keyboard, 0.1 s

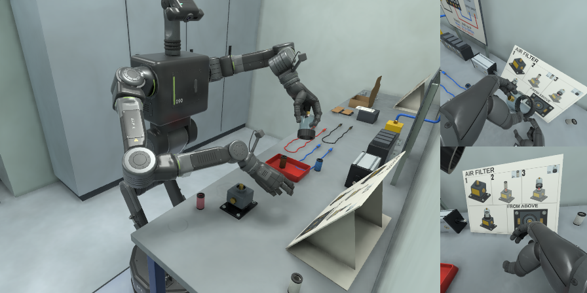R 253 550 799, 55 72 43, 63 -1 -78, 50, tips 15 14 124, 23 79 125, 6 79 125, -10 40 66, -21 39 60. L 310 326 858, -9 74 -66, -96 -25 -15, 40, tips 15 -20 124, 24 -77 126, 6 -73 125, -10 -43 56, -22 -42 51. Base. Camera 1516, 3 46 89, 100 -6 0

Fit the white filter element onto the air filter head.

R> a5 s23 e2 L> x15
